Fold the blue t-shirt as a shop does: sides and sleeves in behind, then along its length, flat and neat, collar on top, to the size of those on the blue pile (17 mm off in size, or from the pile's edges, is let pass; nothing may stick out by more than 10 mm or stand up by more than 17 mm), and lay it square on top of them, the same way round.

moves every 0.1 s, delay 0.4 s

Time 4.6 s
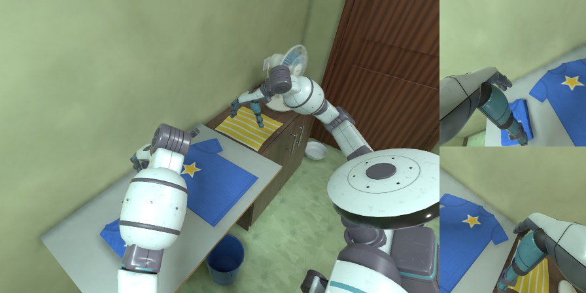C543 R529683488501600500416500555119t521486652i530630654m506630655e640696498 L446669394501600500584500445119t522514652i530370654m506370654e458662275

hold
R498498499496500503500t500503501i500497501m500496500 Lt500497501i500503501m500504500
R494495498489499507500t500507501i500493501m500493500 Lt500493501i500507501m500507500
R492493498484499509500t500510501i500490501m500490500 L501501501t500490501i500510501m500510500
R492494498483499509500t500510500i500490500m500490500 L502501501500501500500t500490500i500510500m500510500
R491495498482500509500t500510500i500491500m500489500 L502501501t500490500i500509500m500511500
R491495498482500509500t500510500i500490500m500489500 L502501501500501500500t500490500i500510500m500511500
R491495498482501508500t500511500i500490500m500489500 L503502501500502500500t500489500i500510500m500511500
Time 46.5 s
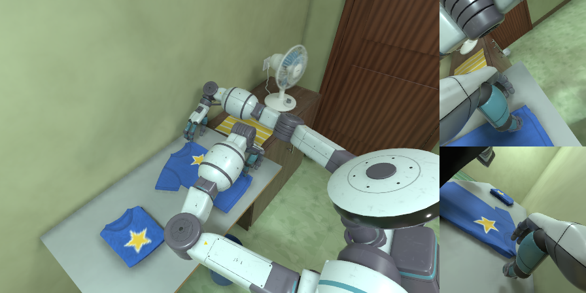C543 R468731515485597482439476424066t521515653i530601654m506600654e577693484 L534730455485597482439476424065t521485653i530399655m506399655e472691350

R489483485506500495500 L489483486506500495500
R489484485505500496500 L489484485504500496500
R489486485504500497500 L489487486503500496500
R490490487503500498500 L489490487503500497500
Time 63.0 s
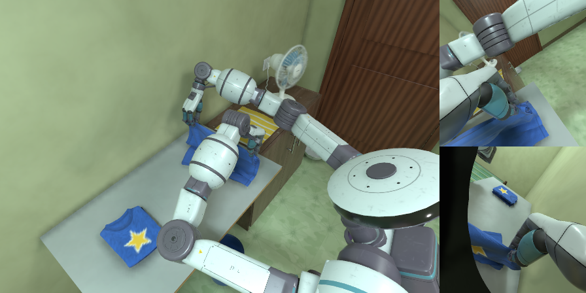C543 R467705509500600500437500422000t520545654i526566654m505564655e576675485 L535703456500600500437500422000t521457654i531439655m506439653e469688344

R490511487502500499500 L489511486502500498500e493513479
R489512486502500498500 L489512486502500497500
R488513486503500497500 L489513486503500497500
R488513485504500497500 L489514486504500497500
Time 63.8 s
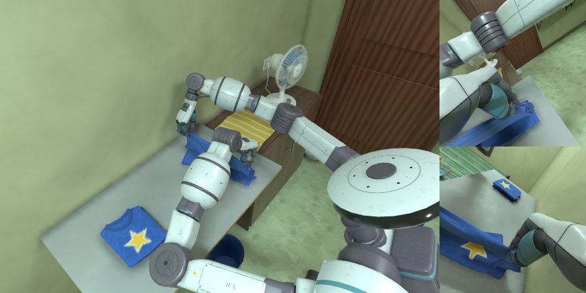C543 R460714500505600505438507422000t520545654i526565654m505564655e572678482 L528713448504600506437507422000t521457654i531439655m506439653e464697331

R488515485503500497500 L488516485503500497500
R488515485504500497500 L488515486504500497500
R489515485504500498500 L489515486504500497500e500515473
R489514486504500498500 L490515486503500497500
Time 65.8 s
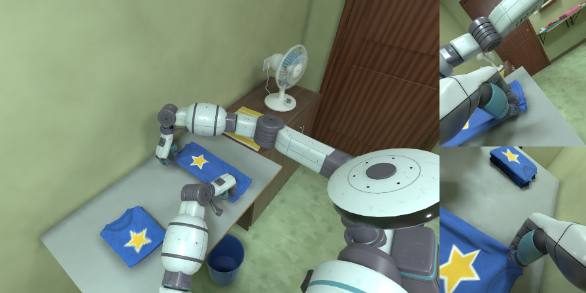C543 R441738476522594527441534427000t520545654i526565654m505563655e551683466 L509736424521594527441534427000t520456654i531438655m506439653e466726286

R499499498t503520492i503491496m501499497 L499500499t503479492i498508496m500497499
R498499498t501491499i502518501m500517500 L498499498t501508499i499481502m500478502
R498499497t500470500i502533500m500532501 L498499497t501527500i499464501m500465502
R498499497t500465501i502532500m500534500 L498499497t502534500i499464499m500471500
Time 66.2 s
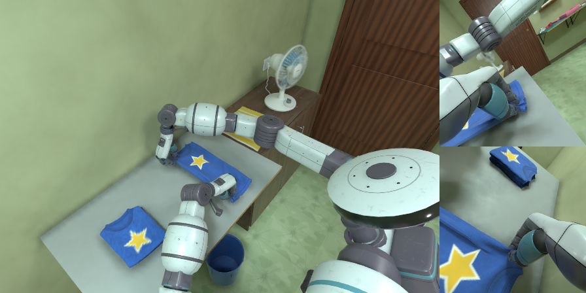C543 R441738476522594527441534427000t520545654i526565654m505563655e551683466 L509736424521594527441534427000t520456654i531438655m506439653e466726286

R498498497t500478500i501520499m501521499 L498499497t501523500i500478498m500483499
R497498497 L497499497t500511500m500492500e499496495
R497499497i500502500 L497500497t500505500m500496500
R497500496 L496500496t500504500
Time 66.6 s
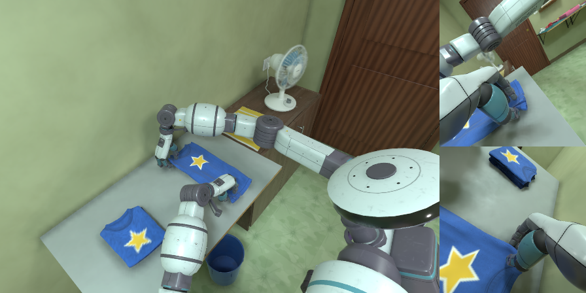C543 R441737475522594527441534427040t521528654i529589655m505588656e550683465 L508735423521594527441534427039t521471654i530412657m506411656e466726285

R497500497 L497500496
R497499497t500501500 L497499496
R497498496 L497498497
R498497496 L497498497
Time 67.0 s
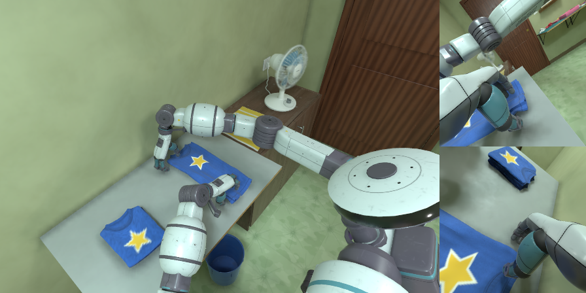C543 R440736474521594527441534427067t521514653i530601654m506601654e549682464 L507735422521594527441534427066t521485653i530399654m506399655e466725284

R498497497499500500500 L497497497499500500500t500499500
R497496497498500501500 L498496496498499501500t500498500
R497495497497500502500 L498494497498499502500
R498493497497500503500 L498493497497500503500
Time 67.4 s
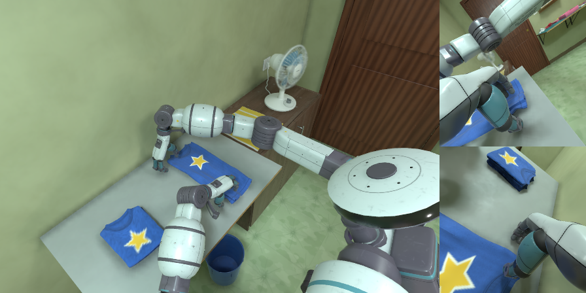C543 R438736472522594527441534427066t521515653i530601654m506601654e548682463 L506734420521594527441534427068t522487653i530399654m506399654e466725282

R499491498496500504500 L498492497495500503500
R499489499495500504500 L498490498494500504500
R500487500493500505500 L498487500494500505500
R502486500493500506500 L498484501493500506500
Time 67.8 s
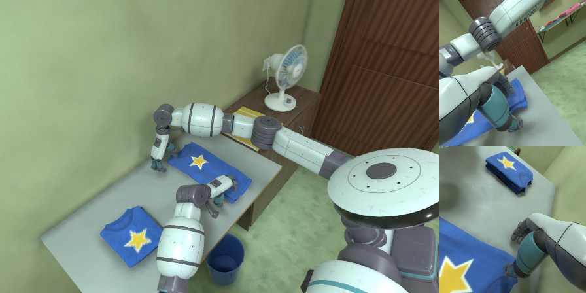C543 R437734471520595524440531426066t521515653i530601654m506601654e547681462 L505732419519595525441531426067t522486653i530399654m506399654e465723282

R505484502493500506500 L498483501492500506500
R507483503492500506500 L497482502492500506500
R510483504493500505500 L495483502493500505500e493475516
R512483505494500504500 L494483503494500505500
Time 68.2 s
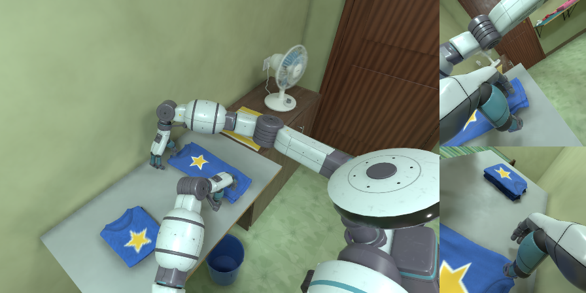C543 R436729470513598516439521424066t521515653i530601654m506601654e550681465 L503728418513598517439521424067t522486653i530399654m506399654e463717285

R514482504495500504500 L492482503495500504500
R515484504496500503500 L491483503496500503500
R514486505496500502500 L492485503497500502500
R512488504497500501500 L494489503498500502500
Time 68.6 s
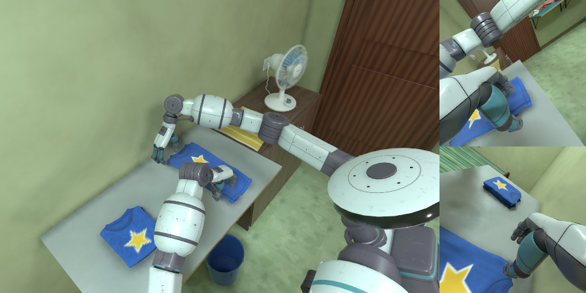C543 R440722471505600507438508422066t521515653i530601654m506601654e556683471 L501721418505600506438508422067t522486653i530399654m506399654e459707292

R507494503 L495493502
R502498501
hold
hold
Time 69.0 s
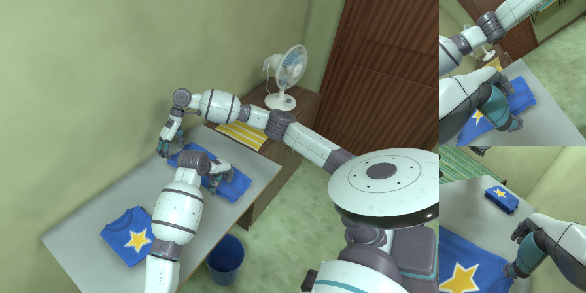C543 R445715472500600501437501422066t521515653i530601654m506601654e564683477 L498714419501600501437501422067t522486653i530399654m506399654e458700297

hold
hold
R500500500501499501500
R500500501501498502500
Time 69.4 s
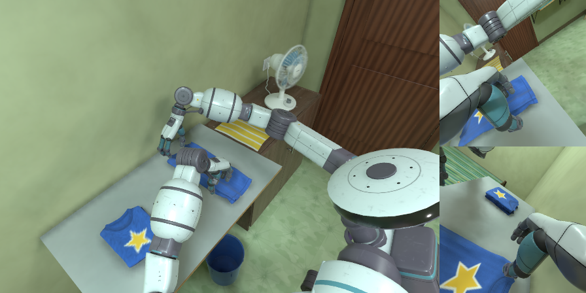C543 R446714473501600500437500422066t521515653i530601654m506601654e566683478 L497713419500600500438500422067t522486653i530399654m506399654e458698298

R501501502502497502500
R502501504503495503500
R502501504504494503500
R501501505505493504500
R501501505505492505500
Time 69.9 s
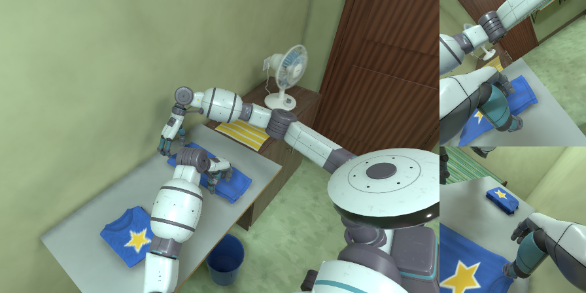C543 R446714473499600501439500421066t521515653i530601654m506601654e566683478 L497713419500600500438500422067t522486653i530399654m506399654e458698298

R502502506506491506500
R502502507507490506500
R502501507507489506500
R502501508508488507500
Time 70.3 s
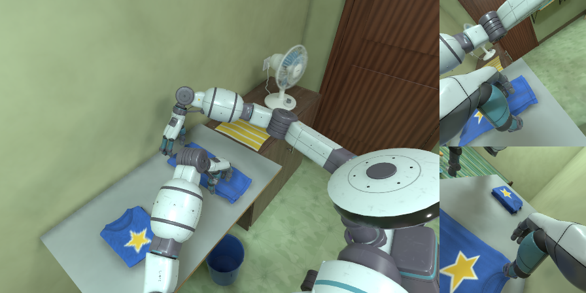C543 R447715475493599507447502416066t521515653i530601654m506601654e567683479 L497713419500600500438500422067t522486653i530399654m506399654e458698298

R503501509509487507500
R503501509510486508500
R502500508511485508500e510496506
R502500509511484508500
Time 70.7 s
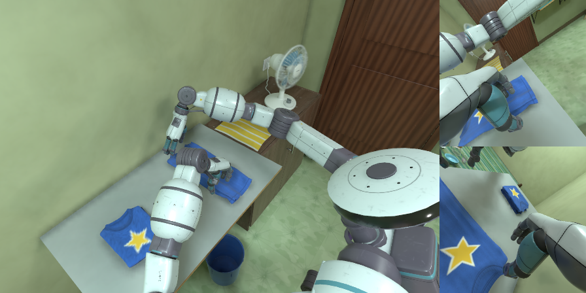C543 R447715478482597515460507409066t521515653i530601654m506601654e569684480 L497713419500600500438500422067t522486653i530399654m506399654e458698298

R502499510511482509500
R501499509512481509500
R501499509513481509500
R502498508514480509500
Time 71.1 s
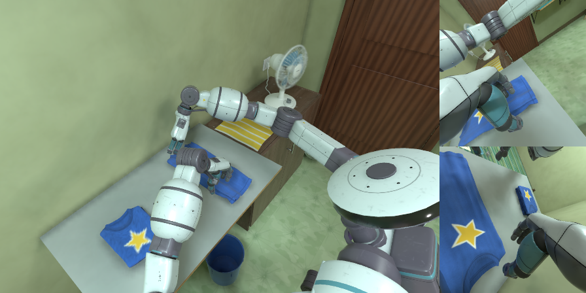C543 R448715483467591525479518404066t521515653i530601654m506601654e573684483 L497713419500600500438500422067t522486653i530399654m506399654e458698298

R502497508514479510500
R502496507515478510500
R502496507515478509500
R502496506516477509500
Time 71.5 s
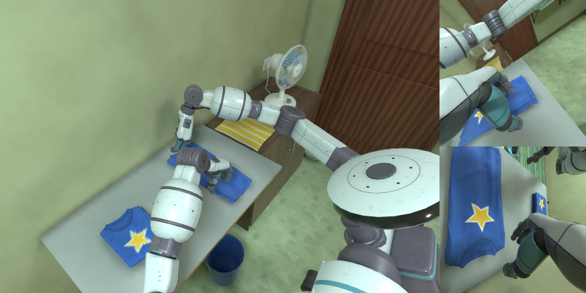C543 R447714487448580528503535406066t521515653i530601654m506601654e577684485 L497713419500600500438500422067t522486653i530399654m506399654e458698299

R502495505516476509500
R503495504517476509500
R503494501517475509500
R504494501518475508500
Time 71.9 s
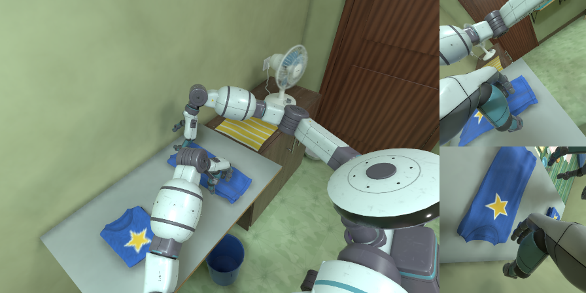C543 R447712489428566523526556421066t521515653i530601654m506601654e582684487 L497712419500600500438500422067t522486653i530399654m506399654e458698299

R504493499518474508500
R505494498518474508500
R507495497518474507500
R508495496519474507500
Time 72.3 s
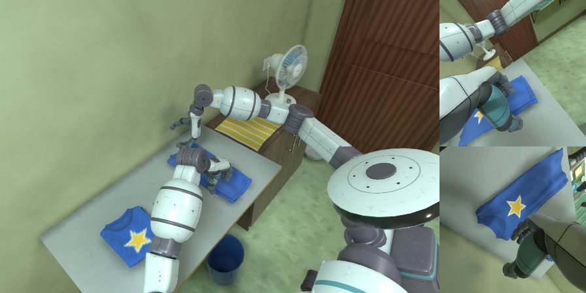C543 R448709490415551509541577451066t521515653i530601654m506601654e587685490 L497713419500600500438500422067t522486653i530399654m506399654e458698298

R509495495519473506500
R509496494519473506500
R510497493519473506500
R512498492519473505500
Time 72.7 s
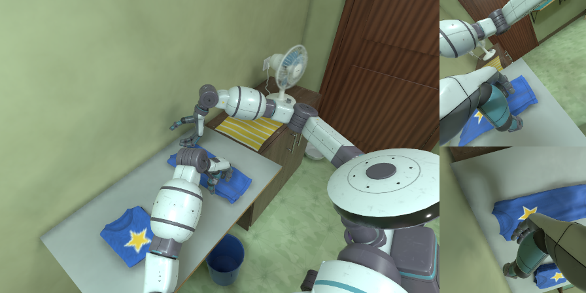C543 R450706488410542487544590491066t521515653i530601654m506601654e593685492 L497713419500600500438500422067t522486653i530399654m506399654e458698298

R513498492519473504500
R514499492519474504500
R514501492519474504500
R515501492519474504500
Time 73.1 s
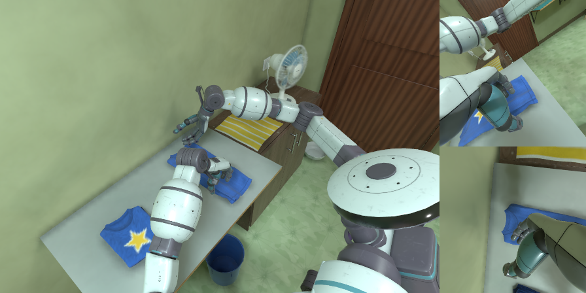C543 R455705484417542463531589533066t521515653i530601654m506601654e599685494 L497713419500600500438500422067t522486653i530399654m506399654e458698298

R516501492519474503500
R517502493519475502500
R517503493518476502500
R517503494518476502500
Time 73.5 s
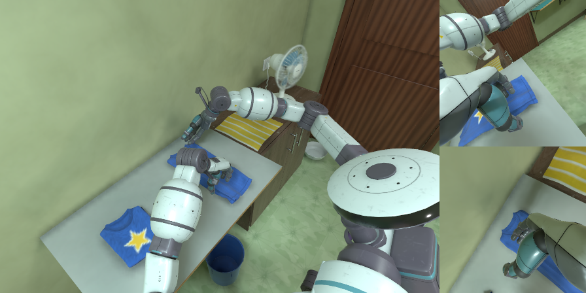C543 R461705480433552447507576565066t521515653i530601654m506601654e606685496 L497713419500600500438500422067t522486653i530399654m506399654e458698298

R517504495518477501500
R516504495517478501500
R516504496516478500500
R516504497516479500500
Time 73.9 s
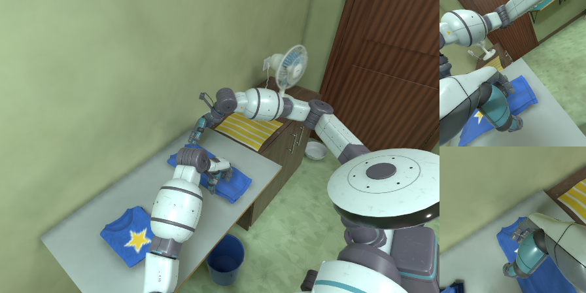C543 R469707476452566442478555580066t521515653i530601654m506601654e612685497 L497713419500600500438500422067t522486653i530399654m506399654e458698299

R516504498516480500500e510504501
R516504498515481500500e511504501
R515504499514482500500
R514503499514483500500
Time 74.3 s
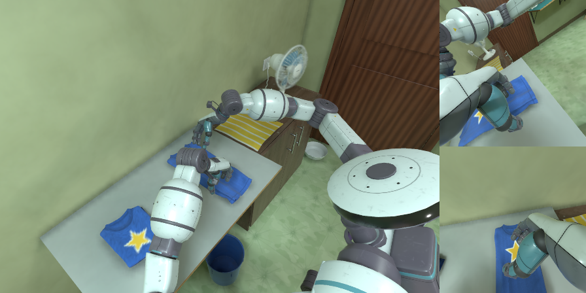C543 R477709475471580448450534580066t521515653i530601654m506601654e617684498 L497713419500600500438500422067t522486653i530399654m506399654e458698299

R513503500513484499500
R512503500512485499500
R511503500511486499500
R510503500511488499500
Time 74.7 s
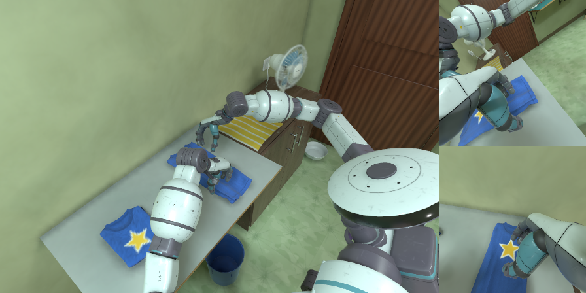C543 R484711474484591461429517568066t521515653i530601654m506601654e622685499 L497713419500600500438500422067t522486653i530399654m506399654e458698298

R509503501510489499500
R508502501509489499500e504503500
R508502500507491499500
R507502501507492499500
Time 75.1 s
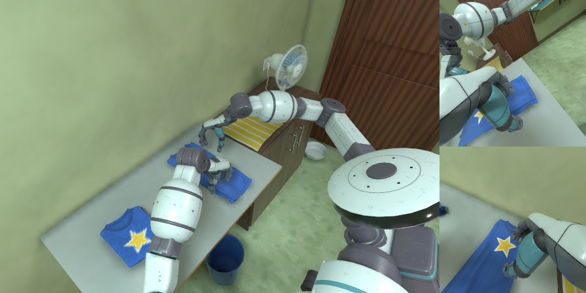C543 R490713475492597475416507553066t521515653i530601654m506601654e626684499 L497713419500600500438500422067t522486653i530399654m506399654e458698298

R505501501506493499500
R504500500505494499500
R504501500504496500500
R503501501503497500500
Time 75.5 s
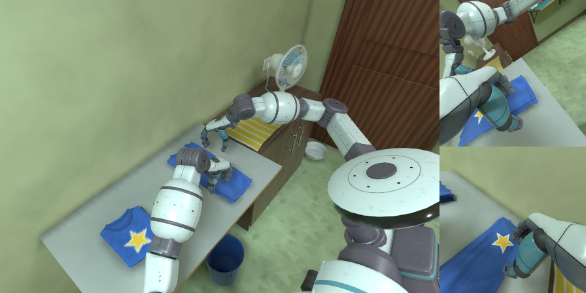C543 R494714476496599487409502541066t521515653i530601654m506601654e628685499 L497713419500600500438500422067t522486653i530399654m506399654e458698298

hold
R500500500500499500500
R500500500
hold
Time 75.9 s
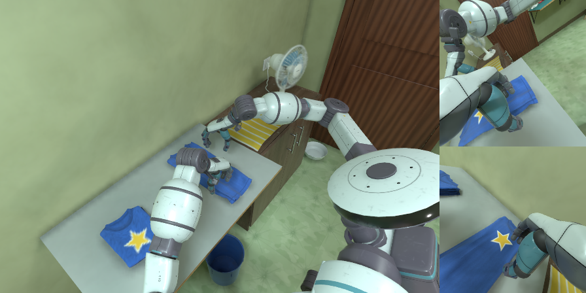C543 R495714476498600494406500534066t521515653i530601654m506601654e630684499 L497713419500600500438500422067t522486653i530399654m506399654e458698298

hold
R500501500t500499500i500501500m500501500 L496500504500497500500t500501500i500499500m500499500
R500503500 L491501508500494500500
R500505500 L488501511500492499500
R500506500 L487501512500490499500
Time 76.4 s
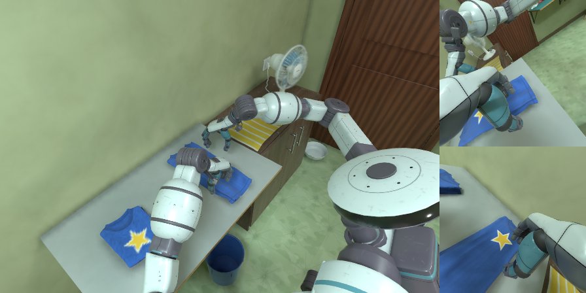C543 R496714476498600495405500532066t521515653i530601654m506601654e630684499 L497713419500600500438500422067t522486653i530399654m506399654e458698298

R500506500 L487501513500489500500
R500506499 L486502514500488500500e499495502
R500507499 L485502515501487500500
R500507500 L485503515501487500500
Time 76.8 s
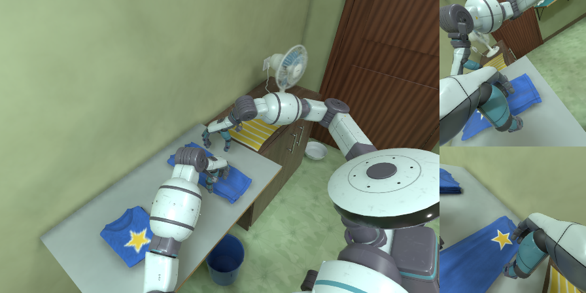C543 R496715476498600495405500532067t521514653i530602654m506602654e631685499 L494713422500600500443500418068t522486653i530398654m506398654e458698299

R500507500 L486505515500486500500
R500508500 L486505515500485500500
R500508500 L487505515501485500500
R500508499 L487506515501485500500
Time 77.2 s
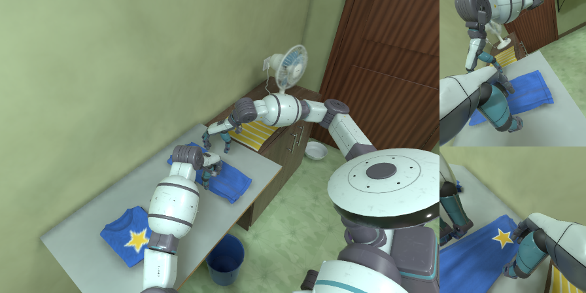C543 R496718476498600495405500533067t521514653i530602654m506602654e631686499 L488713428501600500459501409068t522486653i530398654m506398654e458696301

R500508499501500499500 L488508515501484500500e500498505
R500508500 L490508514500484500500e500497506
R500508500500500500500 L491508513500485500500e501500507
R501508500 L492509513501485500500e501501507
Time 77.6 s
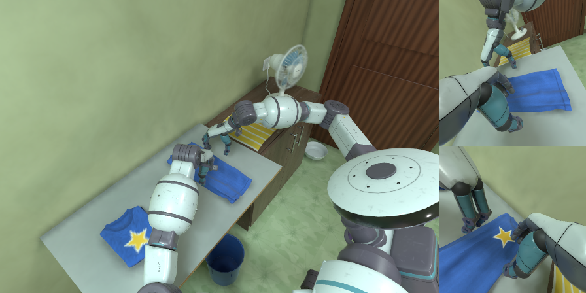C543 R496721476498600495405500532067t521514653i530602654m506602654e631687499 L482715435502600500479501402068t522486653i530398654m506398654e458696303

R501508499 L494511512501485500500
R500507499 L495511511501485500500
R499507500 L496510511500486500500
R500507500 L497511510500486500500
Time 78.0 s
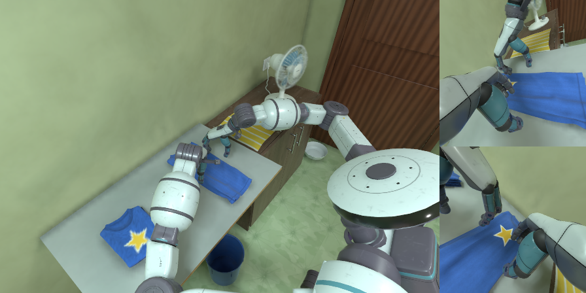C543 R496725476499600495405500532067t521514653i530602654m506602654e631688499 L478719441503600500502500400068t522486653i530398654m506398654e458696307

R500507500 L498511509500487500500
R500507500 L499511508500488500500
R500506499 L499510507500489500500
R500505500 L499510505500489500500
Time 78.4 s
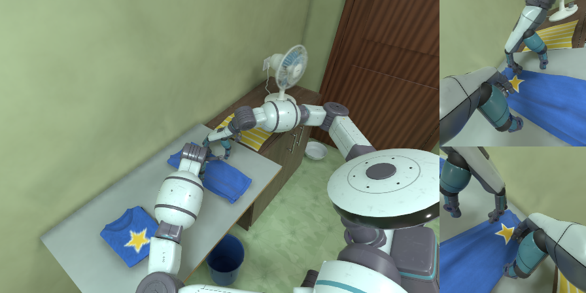C543 R496728476499600495405500532067t521514653i530602654m506602654e632690499 L475723446504600501524500403068t522486653i530398654m506398654e459697310

R500505500 L500509505501491500500e502502506
R500504500 L501508504500493500500e501500505
L501504502500496500500
L501502501
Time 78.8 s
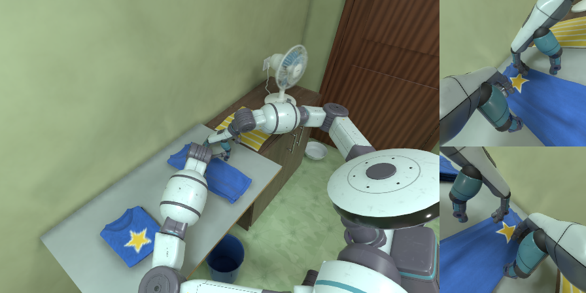C543 R496731476499600495405500532067t521514653i530602654m506602654e632691499 L474728450505600502542500409068t522486653i530398654m506398654e460699314

R500500500 L500500500
hold
hold
hold
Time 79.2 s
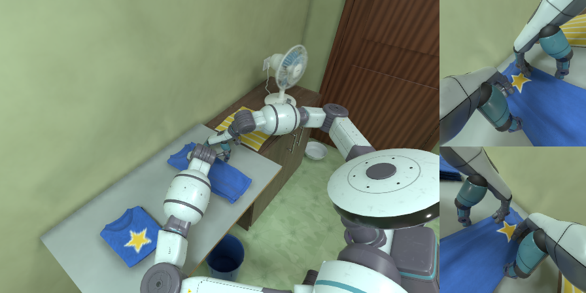C543 R496732476499600495405500532067t521514653i530602654m506602654e632691499 L475731451505600503551500414068t522486653i530398654m506398654e460700316

R500502499 L500502500500500501500
R501506498501500501500 L501507500501499502500
R501510498502500502500 L502510500
R501511499502500503500 L502511499501500502500
R501509499 L502509499
R501506499 L501507500
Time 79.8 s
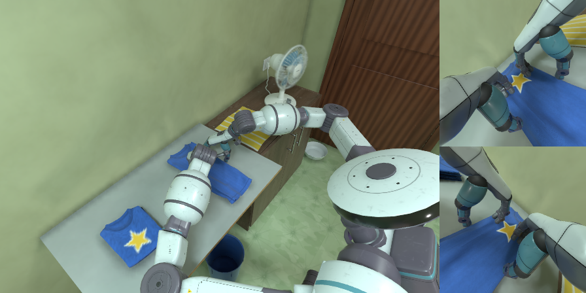C543 R496733476498600495405500532067t521514653i530602654m506602654e632691499 L475731451504600503551500414068t522486653i530398654m506398654e460700316

R500505499 L500504501
R499505500 L500504500
R499505500 L500505500
R500504500 L500505500
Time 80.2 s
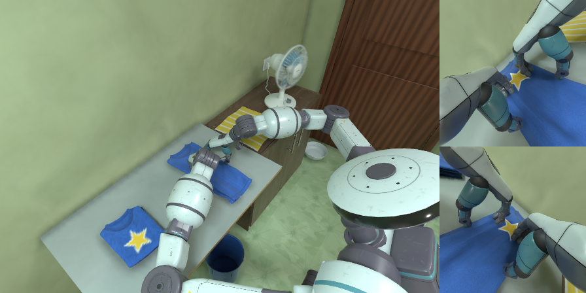C543 R496737475495600498405496532067t521514653i530602654m506602654e634693499 L475736451502600504552503414068t522486653i530398654m506398654e461702315

R500504500 L500505500
R500504500 L500505500
R500505500t500499500
R499505501
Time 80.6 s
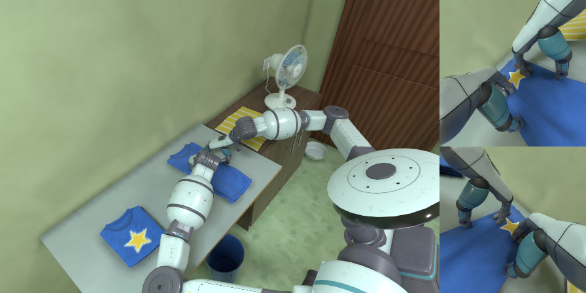C543 R496739475495600497405496532067t521514653i530602654m506602654e634694499 L475738451502600504552503414068t522486653i530398654m506398654e461704315

R499505501
L500505501t499501500
hold
Rt501498501
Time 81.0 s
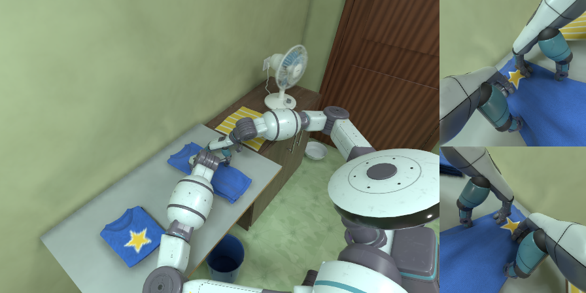C543 R496739475495600498405496532067t521515653i530602654m506602654e634695498 L475738451502600504552502414068t522486653i530398654m506398654e461704315

Rm499500500 L499505500
Lt500501500m501500500
hold
hold
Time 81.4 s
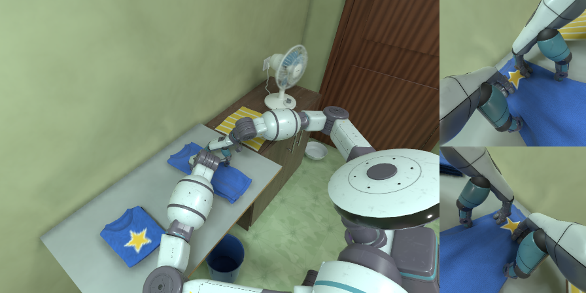C543 R496740475496600497405497532068t521514653i530602654m506602654e634695498 L476738451502600504552502414068t521486653i530398654m506398654e461704316

Rt500502500i500496500m500497500 L499505501501500500500t500497500i500504500m500503500
R499505501t500504500i500495500m501495500 L498505502t500495500i500505500m499505500
R497505502i500495500 L497505502i500505500
R496505502t500504500i500495500m500495500 L497505503501500500500i500505500m500505500
R496505503i500495500m500495500 L497505503t500495500i500505500m500505500
R496505503499500500500t500505500i500495500m500495500 L496505503500500500500i500505500m500505500
R496505503i500496500m500495500 L496505503t500495500i500505500m500505500
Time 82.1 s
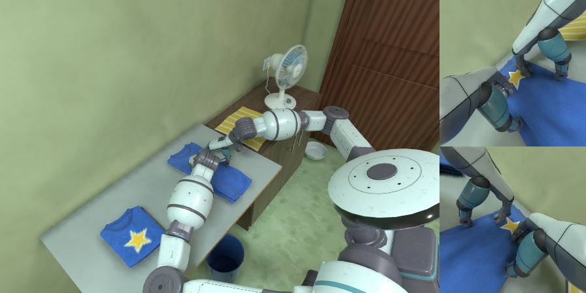C543 R496739475496600497405497532064t521515653i530599654m506600654e634695498 L475738451502600504552502415065t521486653i530401654m506400654e461704316

R496505503t500505500i500496500m500495500 L496505503t500495500i500505500m500505500
R496505502t500506500i500496500m500495500 L497505503t500495500i500505500m500504500
R496505502i500496500m500495500 L497505503t500494500i500505500m500504500
R496505502t500506500i500496500m500495500 L496506503i500505500m500504500
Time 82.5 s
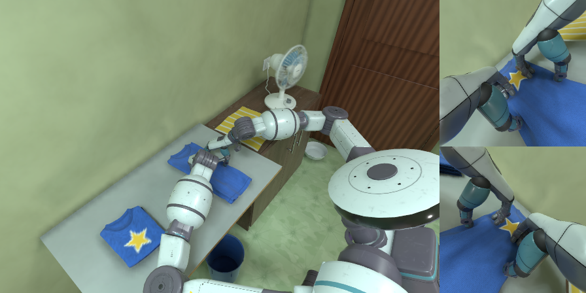C543 R495740475497600497405498532058t521516654i530593654m506594654e633695498 L475738452503600504552502414057t521484653i530407655m506406654e461704316

R497505503t500506500i500496500m500495500 L496506503t500494500i500505500m500504500
R497505503t500507499i500496500m500495500 L497505503t500494500i500505500m500504500
R496506503t500507499i500496500m500495500 L497505503t500494500i500505500m500504501
R496506503t500507500i500496500m500495500 L497506503t500494500i500505500m500504501
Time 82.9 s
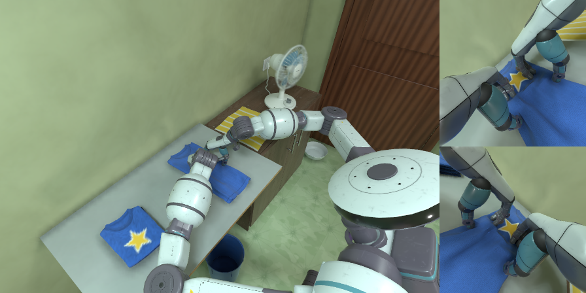C543 R494740476497600496405498532050t521518654i530588654m506588654e631695498 L474738453503600504552502414049t521481653i530413655m506411654e462704317

R496505503t500506500i500496500m500495500 L496506503t500494500i500505500m500504500
Rt500506500i500496500m500495500 L496506503t500493500i500506500m500505500
R496506503t500507500i500496500m500495500 L497506503t500493500i500506500m500505500
R496506503i500496500m500495500 L497506503t500493500i500506500m500505500
